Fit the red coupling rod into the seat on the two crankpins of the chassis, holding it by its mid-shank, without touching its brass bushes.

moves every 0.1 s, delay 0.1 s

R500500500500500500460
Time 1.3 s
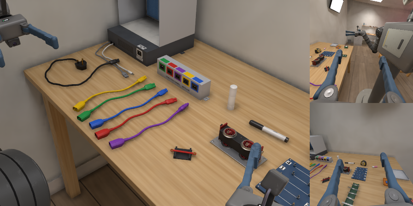C536 R560605354561507579579485441124e471660272 L424599440561507421421502439124e333646451

R498502504498499500460
R495506511494497500460
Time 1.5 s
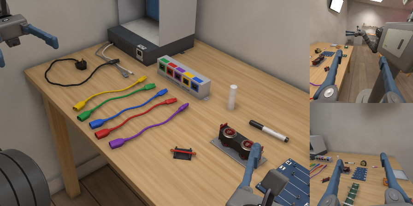C536 R560605354561507579579485441124e471660272 L424599440561507421421502439124e333646451

R490511522488494499500
R485517534482491499500
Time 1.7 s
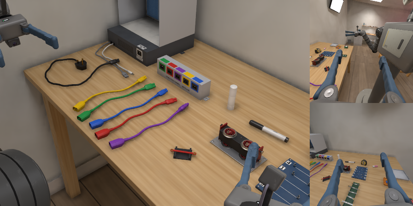C536 R559606356559510580580483443120e472659271 L424599440561507421421502439124e333646451

R480522542478488498460
R478524546476486498460
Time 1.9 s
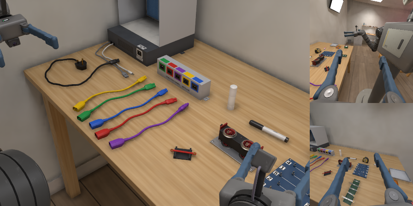C536 R557609363555519582583476450075e476656268 L424599440561507421421502439124e333646451

R477525546476484498500
R477525546476483498500
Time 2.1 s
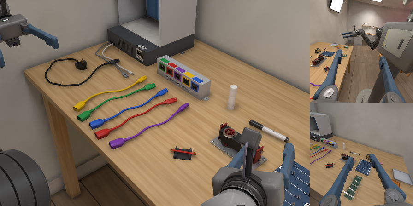C536 R553614371548530582587468461045e484650265 L424599440561507421420502439124e333646451

R477525546477481498500
R477525546478481498500
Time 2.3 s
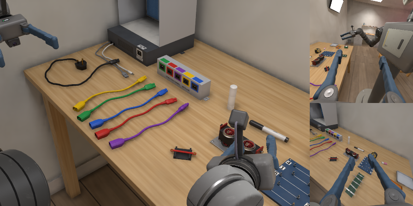C536 R549618379540541582589463476045e495642263 L424599440561507421420502439124e333646451

R478526546479480499500
R478526545480479499500
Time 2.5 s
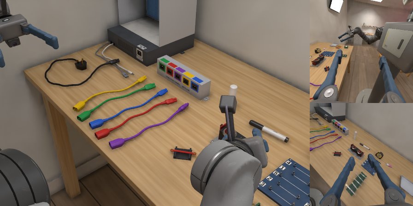C536 R545622388531552580591459491045e507632264 L424599440561507421420502439124e333646451

R480524540482480500500e553438529
R483521533485482500500e540454532
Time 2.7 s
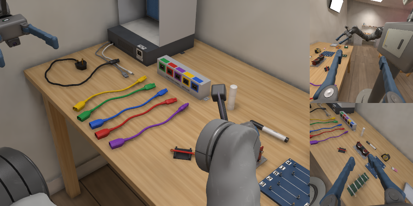C536 R541627396521562576591459508045e518621268 L424599440561507421420502439124e333646451

R486518528488485500500e527483537
R486518529489484500500e519508547
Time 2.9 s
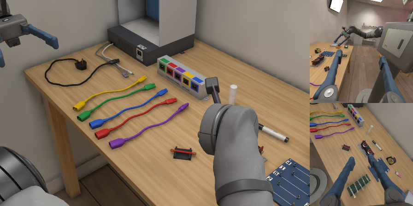C536 R538631401514569571589460521045e526611273 L424599440561507421420502439124e333646451

R483521535488481501500e517520559
R480525540486478502500e517516566
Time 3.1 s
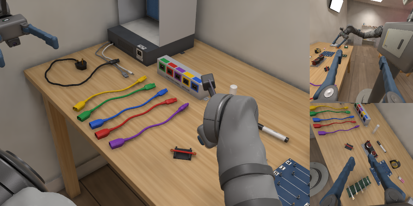C536 R536634406507573568587462532045e530611280 L424599440560507421420502440124e333646451

R478528542486476502500
R477530541486475502500
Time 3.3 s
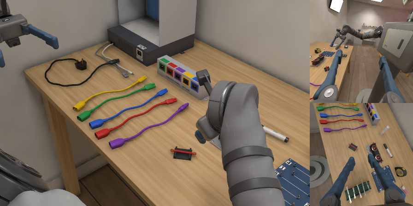C536 R533639413497579561582467546045e533615291 L424599440560507421420502440124e333646451

R478532540487474503500
R479534539487474504500
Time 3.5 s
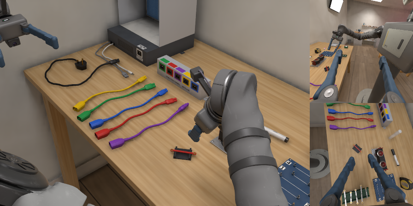C536 R529645421487584553574472561045e535617304 L424599440561507421420502439124e333646451

R481537536488474504500
R482539533489474505500
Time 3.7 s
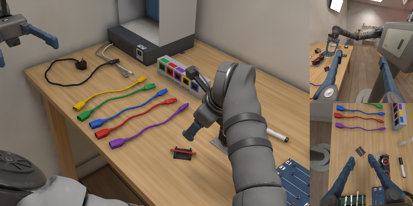C536 R525651427477587543564480574045e536617316 L424599440561507421420502439124e333646451

R484543529491474506500
R486544525492475507500
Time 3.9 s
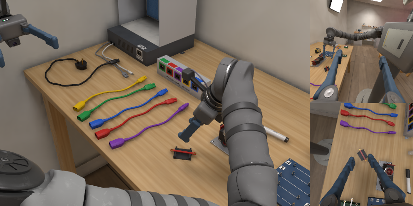C536 R523656432470589536555485582045e535617328 L424599440561507421420502439124e333646451

R490543517493477507500
R493538511494481506500
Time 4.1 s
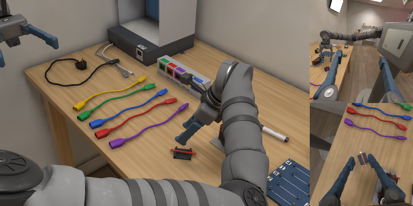C536 R520666438459588523538494592045e533617338 L424599440561507421420502439124e333646451

R497528505496487504500
R499518502498492502500
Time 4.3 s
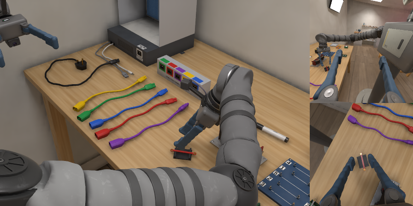C536 R519672439453587514527499596045e531616347 L424599440561507421420502439124e333646451

R500508500
hold
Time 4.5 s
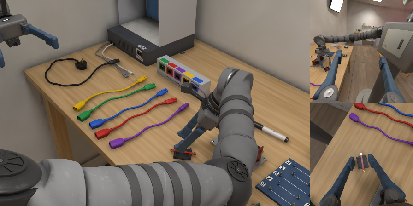C536 R519675440451587511523500597045e529616351 L424599440561507421420502439124e333646451

R500501500
R500500500500500500500
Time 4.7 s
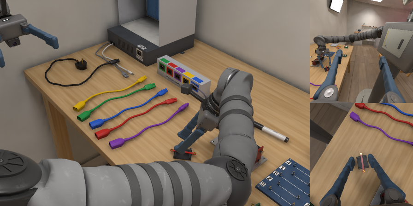C536 R519676439451587511523500597045e529616352 L424599440561507421421502439124e333646451

hold
R500500500
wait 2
R500503500500500500473
R500506500
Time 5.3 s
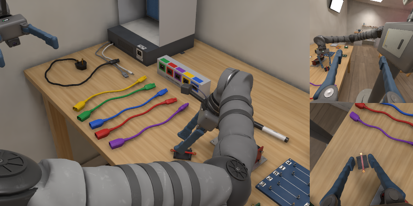C536 R519676439451587511523500597045e529616352 L424599440561507421421502439124e333646451

R499513500
R499517500e494511502
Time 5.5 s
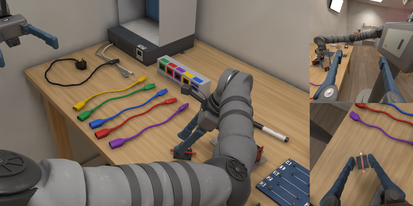C536 R519676439451587511523500597045e529617352 L424599440561507421421502439124e333646451

R499518500
R500516500
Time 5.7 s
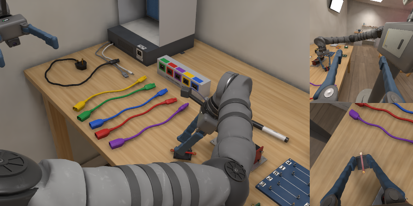C536 R519679439451587511522500597021e528618352 L424599440561507421421502439124e333646451

R501511500
R500506500
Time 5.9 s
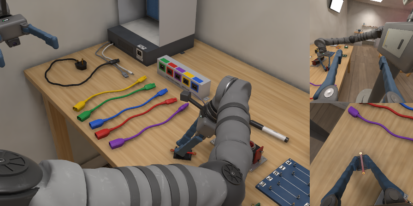C536 R518682439451586511522501597018e527620352 L424599440561507421421502439124e333646451

R500503500
hold
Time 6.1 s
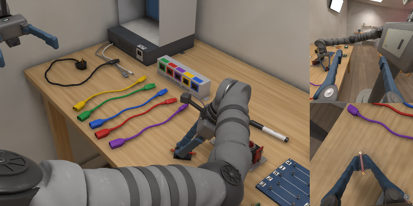C536 R519684440451587511522500597018e527620353 L424599440561507421421502439124e333646451

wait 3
R500501500500500500491
R500501500500500500491
R500501500500500500491
hold
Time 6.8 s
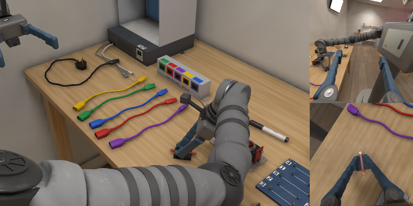C536 R519684439451587511522500597018e527621352 L424599440561507421421502439124e333646451

hold
R500500500500500500492
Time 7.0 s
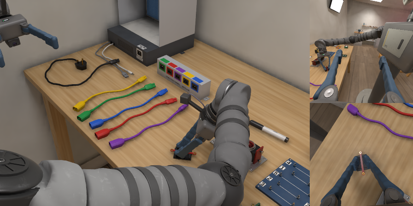C536 R519684439451587511522500597008e527621352 L424599440561507421421502439124e333646451

hold
hold
hold
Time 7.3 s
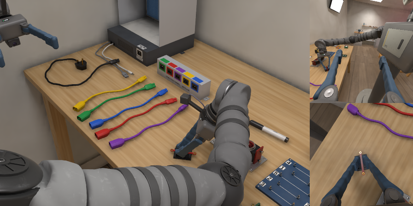C536 R519684439451587511522500597008e527621352 L424599440561507421421502439124e333646451

hold
hold
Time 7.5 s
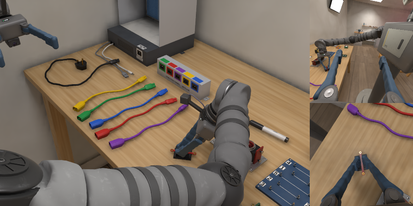C536 R519684439451587511522500597005e527621352 L424599440561507421421502439124e333646451

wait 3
R500496500
R501490500
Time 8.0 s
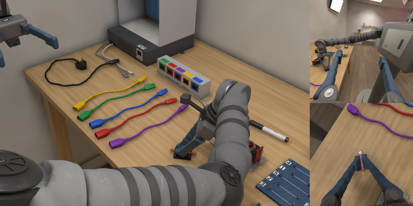C536 R519684439451587511522500597005e527621352 L424599440561507421421502439124e333646451

R506476501500503500500
R512464501500506500500
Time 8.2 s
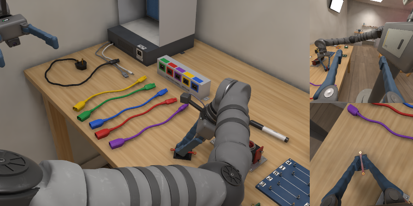C536 R519683439451587511522500597005e527620352 L424599440561507421421502439124e333646451

R524458502500512500500
R533460502500517501500
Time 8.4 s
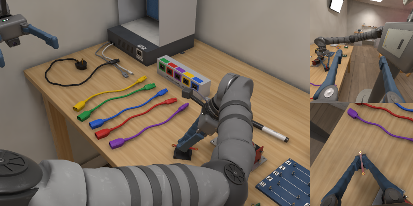C536 R520679440452587512524500597005e529618351 L424599440561507421421502439124e333646451

R541468502500521501500
R544476503500522500500
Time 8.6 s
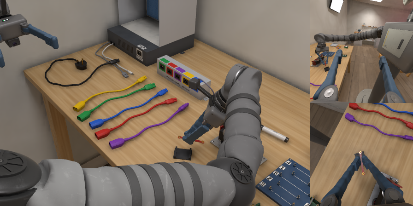C536 R526670440453587517534500594005e531614349 L424599440561507421421502439124e333646451

R546484503500522500500
R548489503500522500500
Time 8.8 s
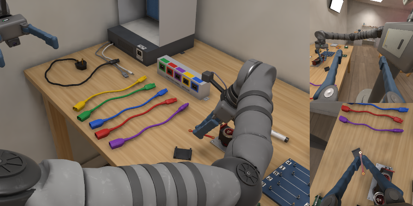C536 R533665440455586523547500588005e532612347 L424599440561507421421502439124e333646451

R552496503500522500500
R553502502500521499500
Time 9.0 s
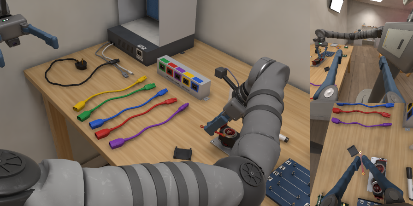C536 R539663441458586527555501583005e533611347 L424599440561507421421502439124e333646451

R544508502500515499500
R532512501500509499500
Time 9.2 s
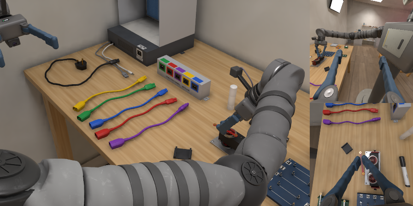C536 R548662441461586533566501575005e533610347 L424599440561507421421502439124e333646451

R517512502500504499500
R508510501500502499500
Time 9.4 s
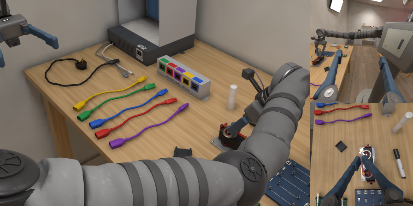C536 R557664441465586536573501569005e533609349 L424599440561507421421502439124e333646451

hold
hold
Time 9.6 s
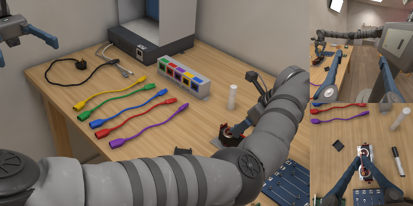C536 R559666441466586537574501567005e532609350 L424599440561507421421502439124e333646451

hold
hold
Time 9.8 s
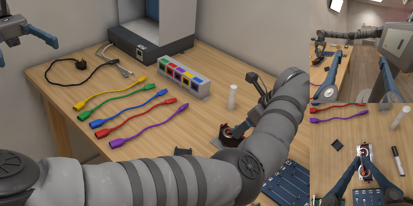C536 R559667441466587537574500567005e532609350 L424599440561507421421502439124e333646451

hold
R499502500500501500500
R499503500500503500500e499508496
R498505501500504500500
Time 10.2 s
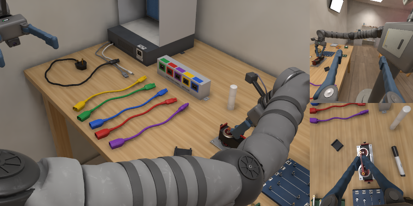C536 R559667441466587537574500567005e532610350 L424599440561507421421502439124e333646451

R499504501500504500500
hold
